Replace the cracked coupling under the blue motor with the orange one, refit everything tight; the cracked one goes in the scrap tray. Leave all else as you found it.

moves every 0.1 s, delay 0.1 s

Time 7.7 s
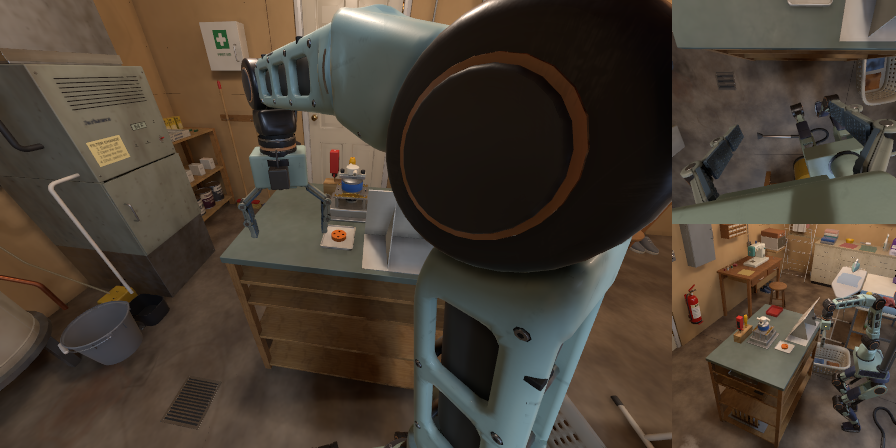C534 R474574352500600499599500511138e519506277

hold
R500498500
R500494500e500495500
R500489500e500488500
R500484500e500482500
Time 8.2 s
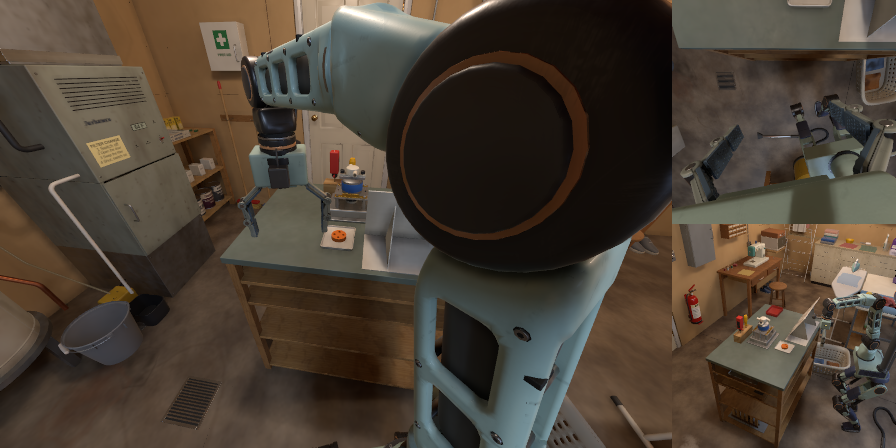C534 R474574352500600499599500511138e519507277

R500481500e500480500
R500476500e500479500
R500474500e500479500
R500476500e500479500
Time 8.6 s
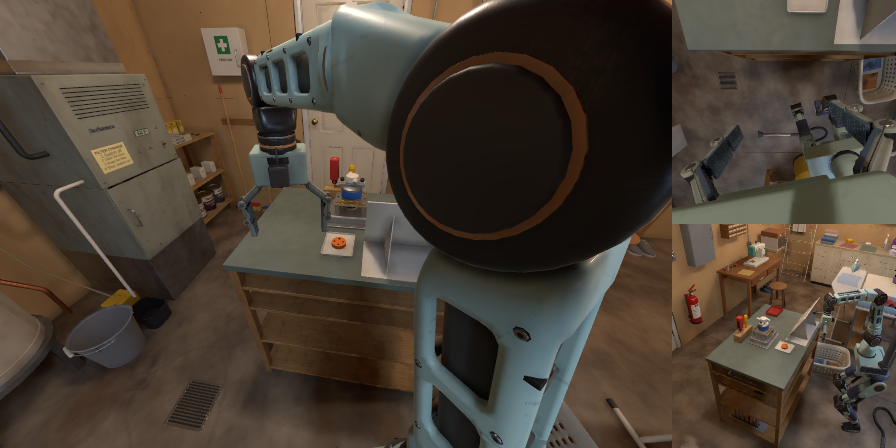C534 R474573352500600500599500511138e519507277

R500478500e500479500
R500480500e500480500
R500481500e500480500
R500480500e500479500
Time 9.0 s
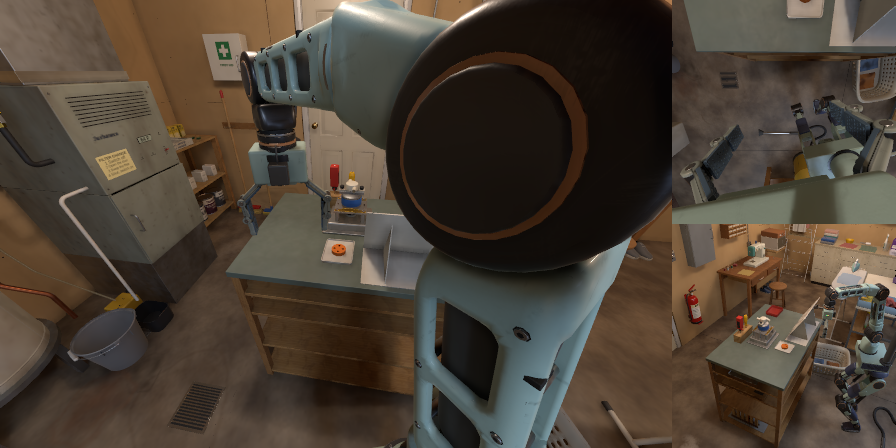C534 R474573352500600499599500511138e519507277

R500479500e500479500
R500478500e500479500
R500481500e500480500
R500481500e500480500
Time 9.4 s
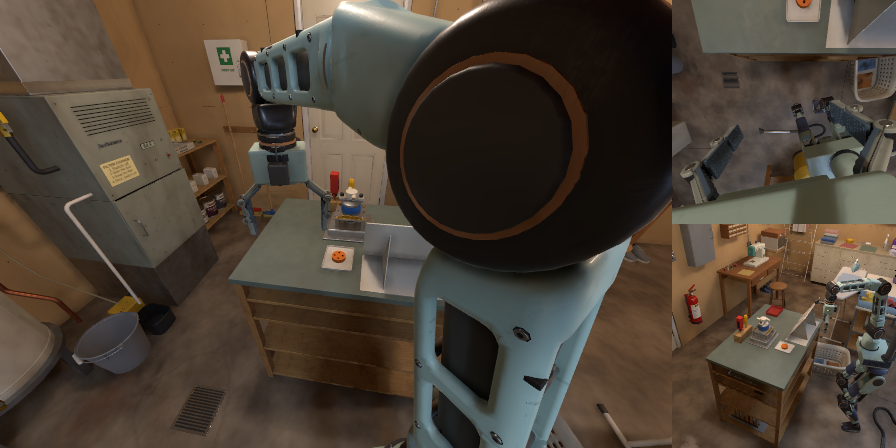C534 R474572352500600499599500511138e519507277

R500480500e500479500
R500479500e500479500
R500480500e500479500
R500480500e500479500
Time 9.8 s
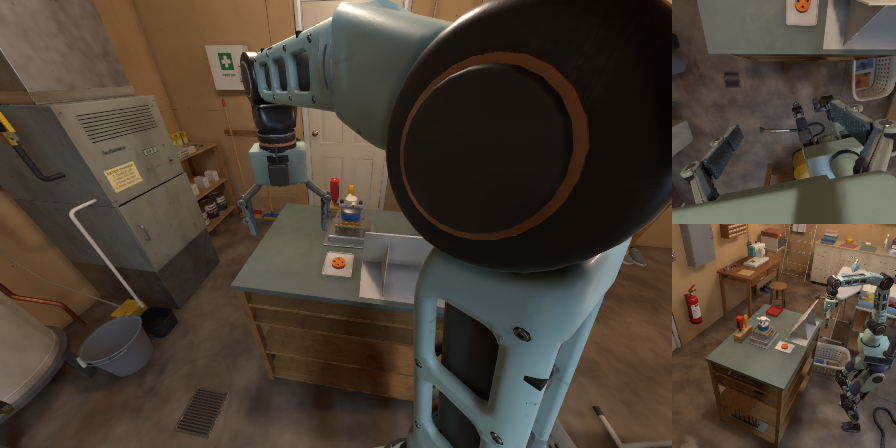C534 R474573352500600499599500511138e519507277

R500480500e500479500
R500480500e500479500
R500482500e500479500
R500486500e500481500
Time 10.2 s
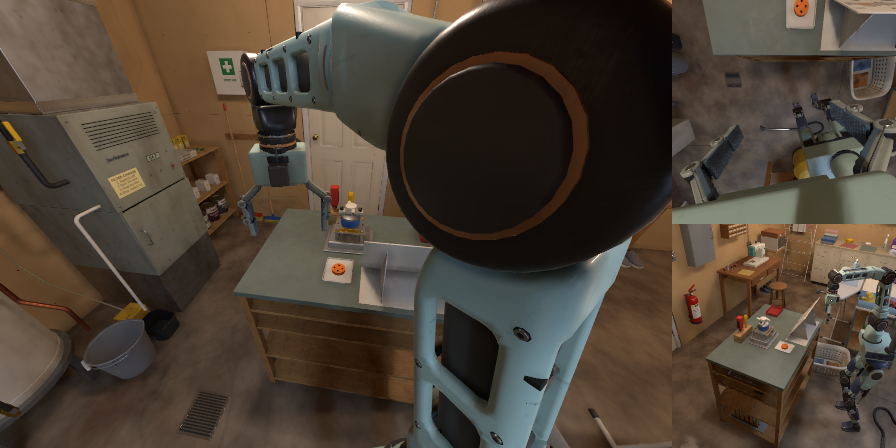C534 R474573352500600499599500511138e519507277

R500492500e500488500
hold
hold
hold
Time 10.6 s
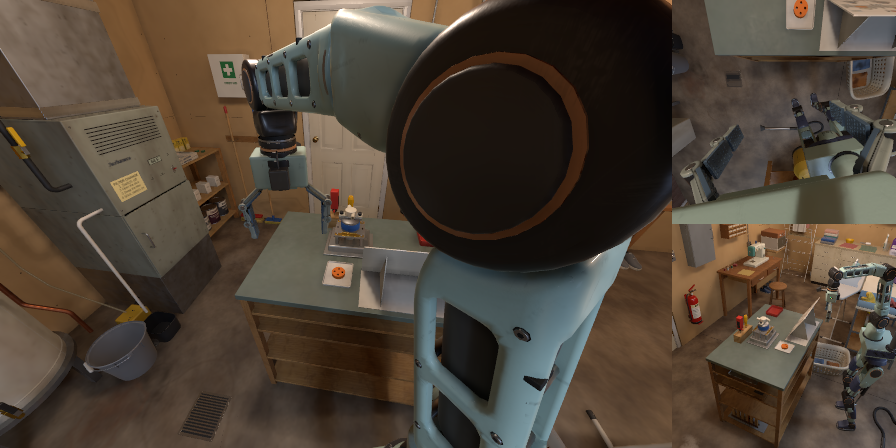C534 R474575352500600499599500511138e519506277

B501501500
B503503501
B505506503
B508508505
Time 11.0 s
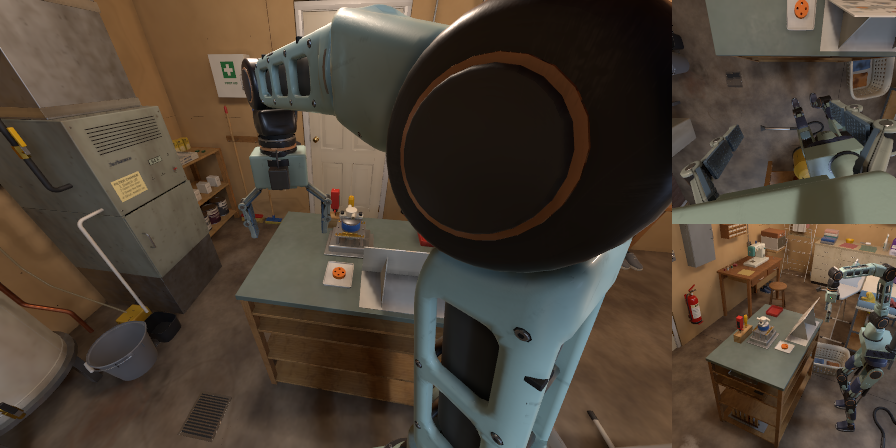C534 R474574352500600500599500511138e520506277

B510511506
B513514507
B515517508
B517519509
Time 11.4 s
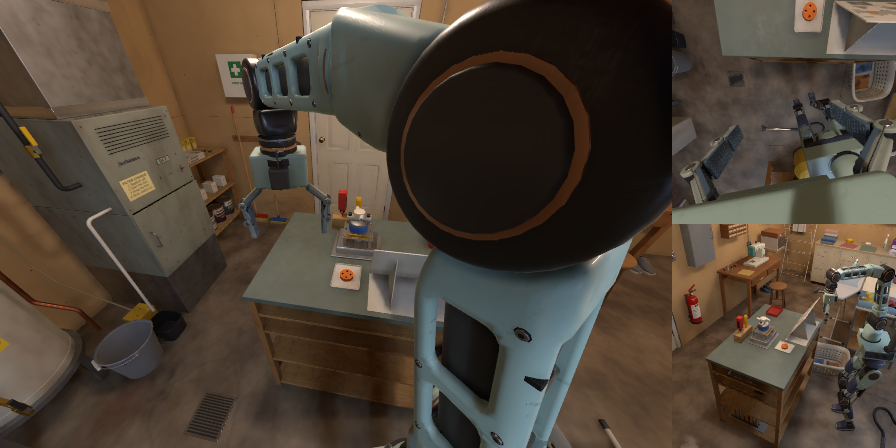C534 R474574352500600500599500511138e520506276

B519521510
B521523511
B523525513
B524527514
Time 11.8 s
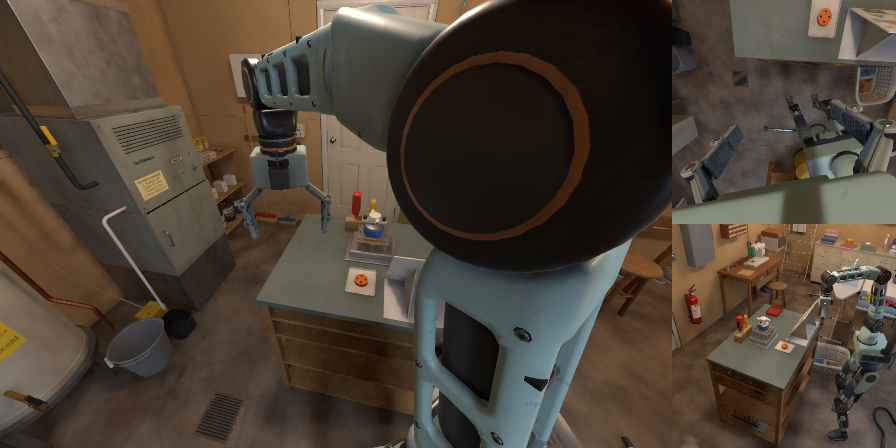C534 R474574352500600499599500511138e521506276

B526530514
B529532515
B530533516
B531535517
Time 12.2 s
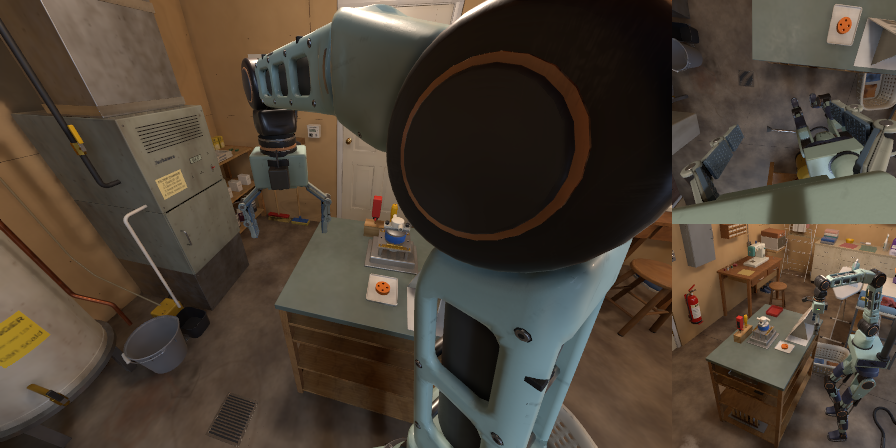C534 R474574352500600500599500511138e522506276

B531536517
B533537518
B534537519
B534538519
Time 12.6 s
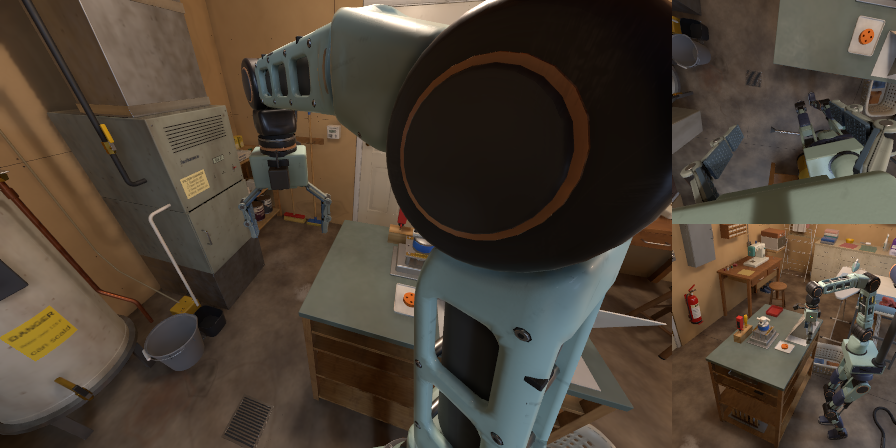C534 R474574352500600499599500511138e522506276

B535540519
B535540519
B536540520
B535540520
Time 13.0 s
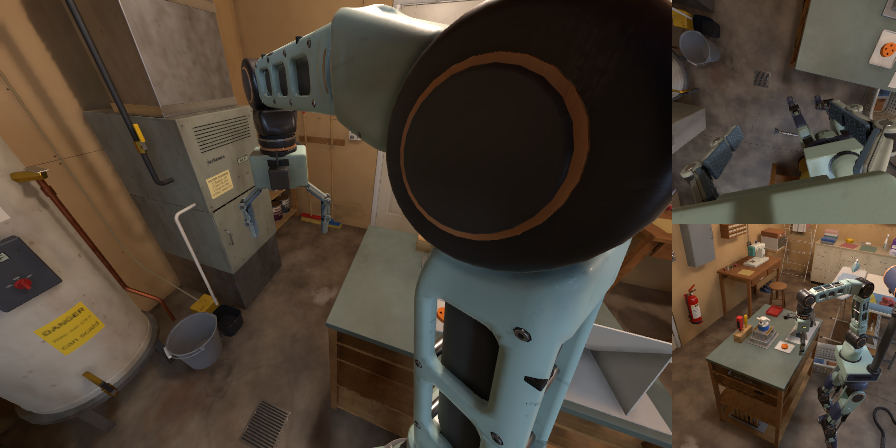C534 R474574352500600499599500511138e522506275

B535540519
B535540519
B535539519
B534538519
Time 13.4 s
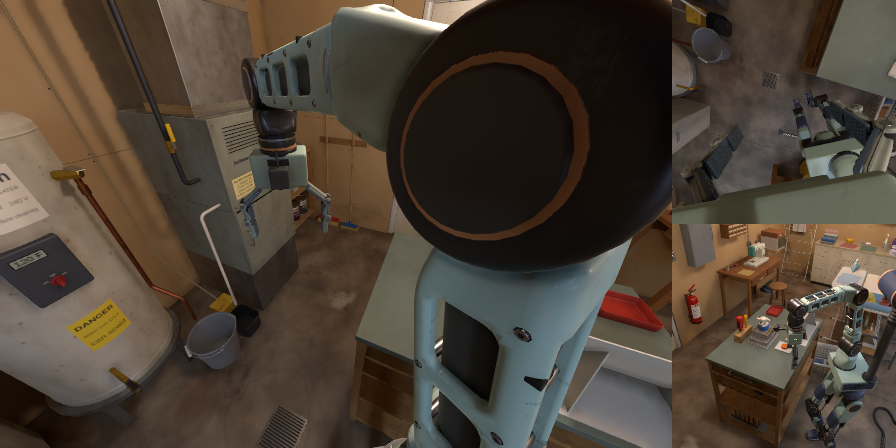C534 R474574352500600499599500511138e522506275

B534537519
B533536518
B531535517
B529534516
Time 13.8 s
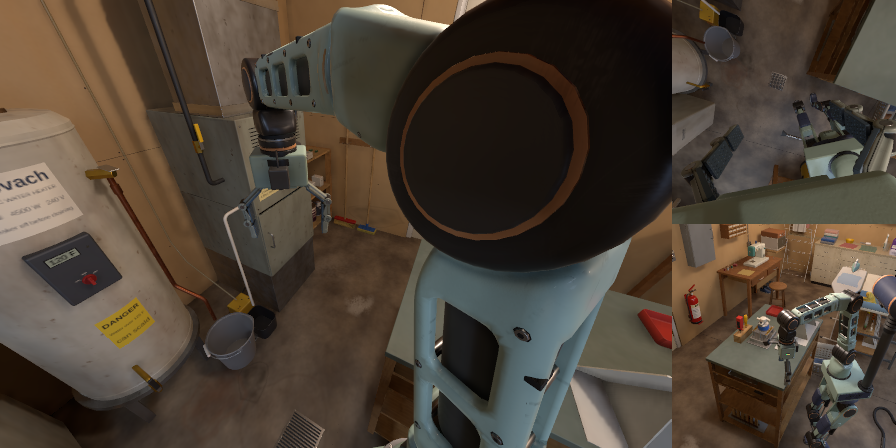C534 R474574352500600499599500511138e522506275

B528532515
B527529514
B525528514
R500500500 B523526513
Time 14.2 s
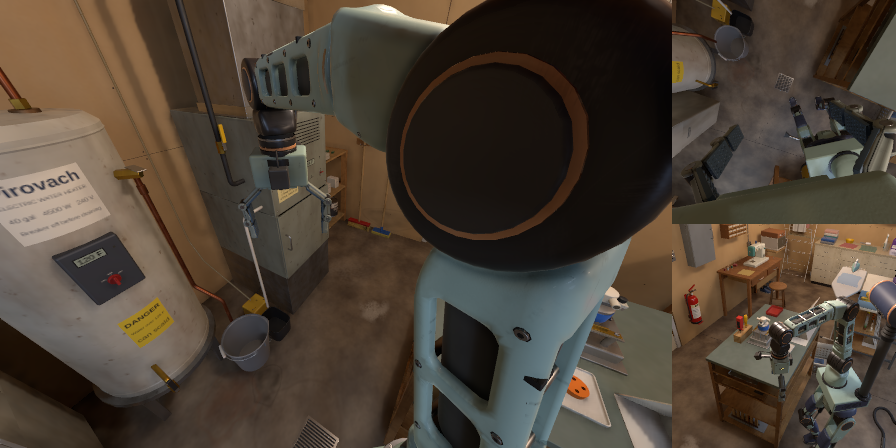C534 R474574352500600499599500511138e521506276

B522524512
B520522511
B517520510
B515517508
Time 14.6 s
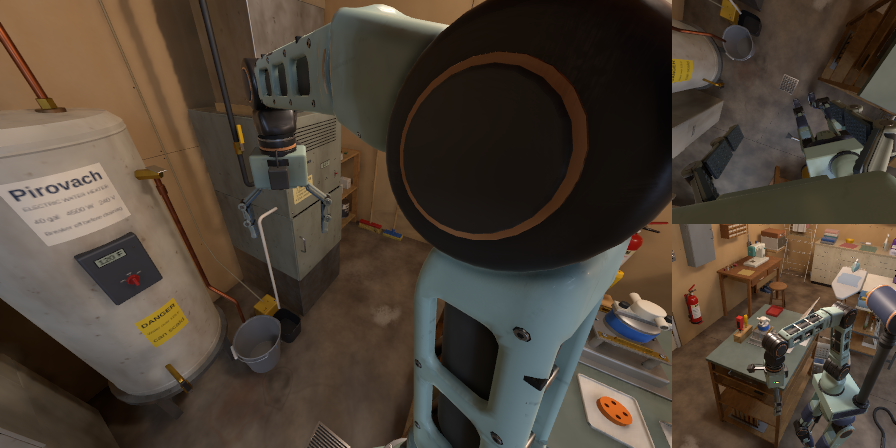C534 R474574352500600499599500511138e521506276

B513514507
B511511506
B508509504
B506507503
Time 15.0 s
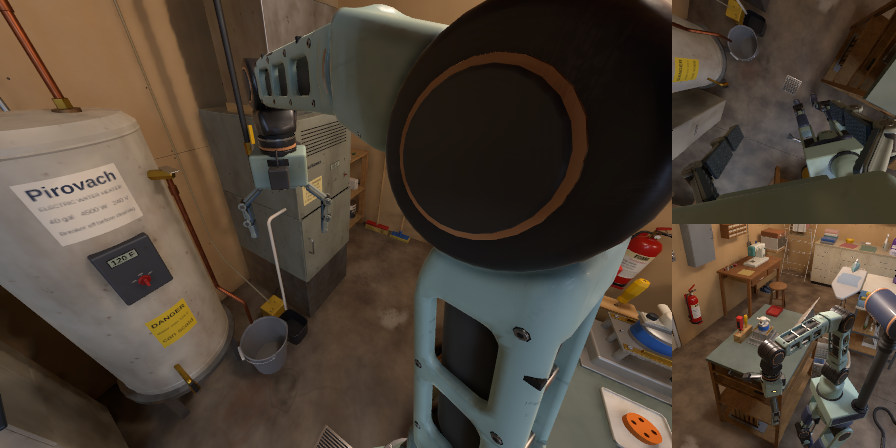C534 R474574352500600499599500511138e520506277

B504504502
hold
hold
hold
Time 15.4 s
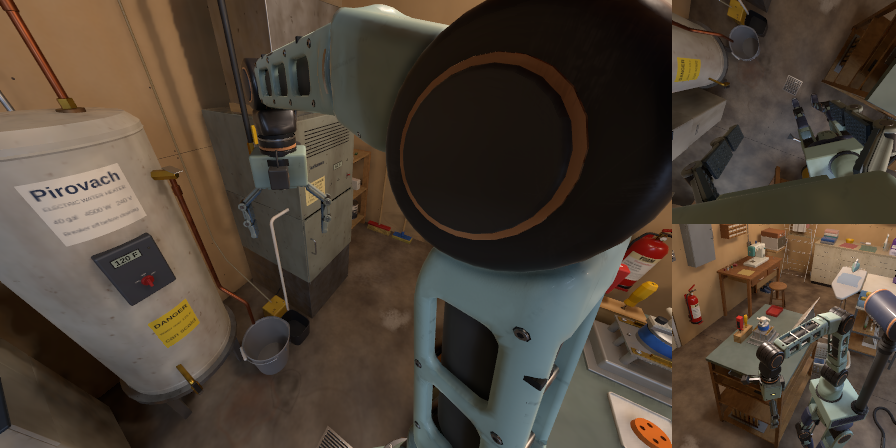C534 R474574352500600499599500511138e519506277

hold
hold
hold
B502502496
B506504491
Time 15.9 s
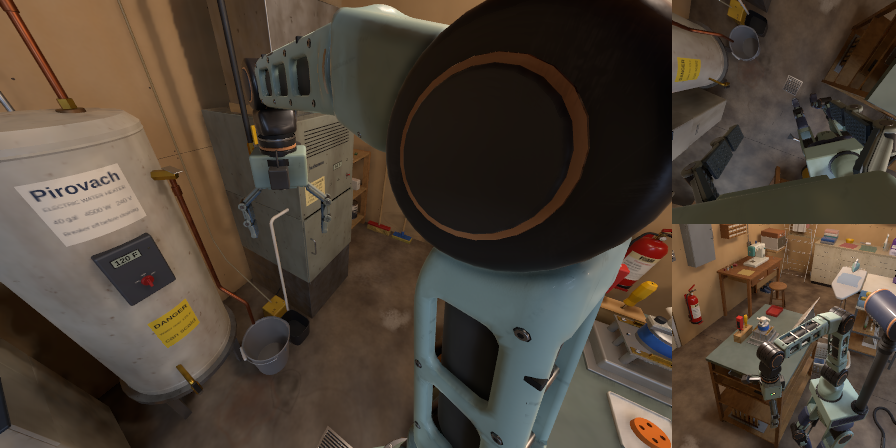C534 R474574352500600499599500511138e519506277

B510506485
B513509480
B516511474
B520513469
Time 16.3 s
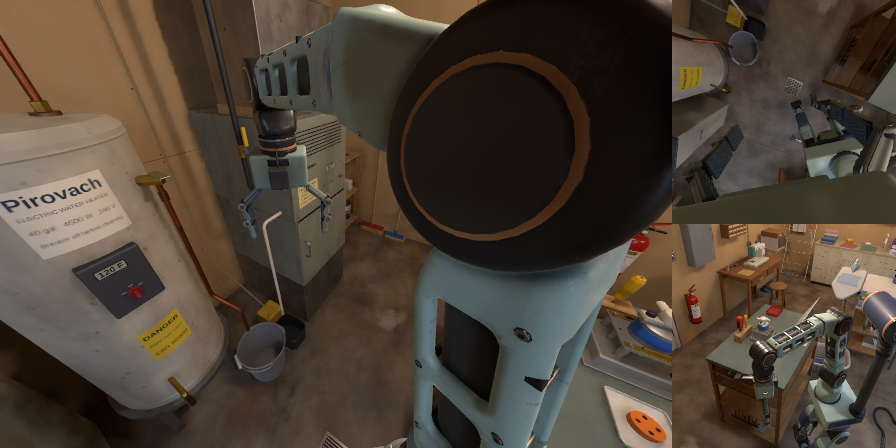C534 R474574352500600500599500511138e520506276

B524516464
B527518459
B530519454
B533521449
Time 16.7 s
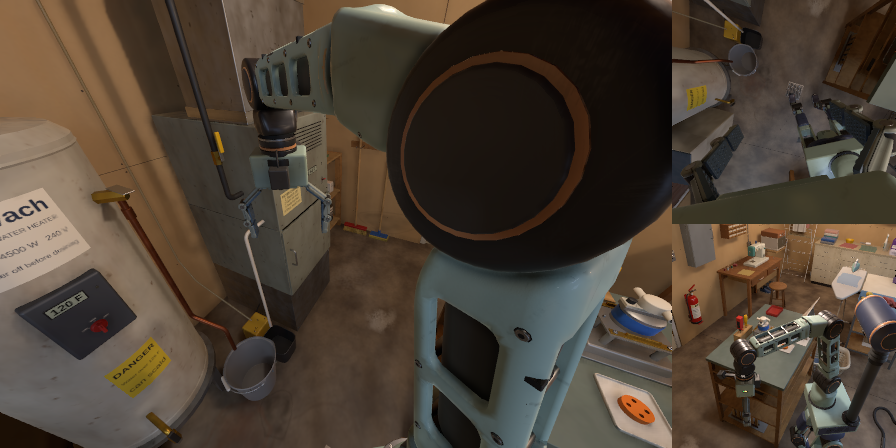C534 R474574352500600499599500511138e520506276

B536523445
B539525440
B541526437
B544527434
